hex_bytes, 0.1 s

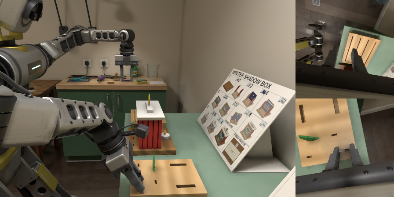R -14 373 483, 49 87 4, 8 0 -100, 26. L -98 220 1057, 0 100 0, 100 0 8, 34. Base. Camera 409, 1 29 96, 100 -2 0

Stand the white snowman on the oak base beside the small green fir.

841800791800800800FFF800800800800800800B0A800800800
